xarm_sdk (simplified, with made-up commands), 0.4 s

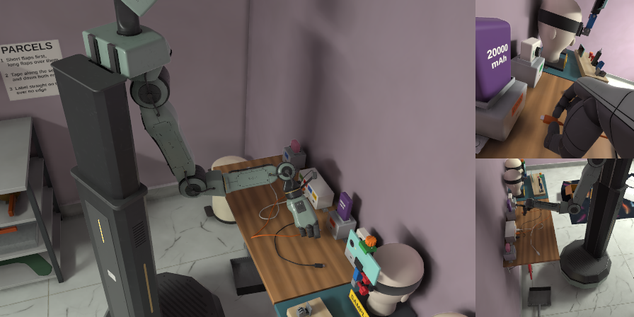R 417 -455 27, 23 -22 -95, -61 -79 4, 2, tips 23 39 128, 25 67 131, 8 54 76, -13 52 67. Base. Camera -644 -1002 1244, 60 53 -60, 67 -74 2
arm.set_servo_cartesian([416.5, -454.9, 26.9, 177.8, -18.6, -36.8])
arm.set_gripper_position(17)
arm.move_thumb(22.9, 39.2, 128.2)
arm.move_index(25.0, 67.3, 131.0)
arm.move_middle(8.5, 53.8, 76.1)
arm.move_ring(-13.5, 51.8, 67.2)
base.move(0.0, 0.0, 0.0)

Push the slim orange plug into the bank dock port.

arm.set_servo_cartesian([415.9, -455.0, 27.2, 177.8, -18.6, -36.7])
arm.set_gripper_position(1)
arm.move_thumb(23.4, 42.7, 127.2)
arm.move_index(25.5, 61.8, 128.0)
arm.move_middle(8.5, 53.8, 75.6)
arm.move_ring(-13.4, 51.0, 67.8)
